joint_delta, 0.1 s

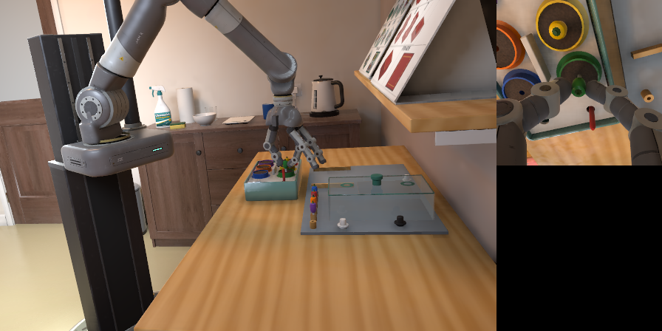R joints -31 33 19 105 -28 54 32, 419 389 101, -3 -1 -100, 98 21 -3, 13, tips 0 -20 176, 30 111 168, 0 16 178, -30 111 167. Torso joints 702. Base. Camera 1184 -564 422, -67 69 -26, 73 68 -9

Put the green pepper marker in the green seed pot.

R498507498502500489506487t500503500i500500500m500496498r500500500 B500500500
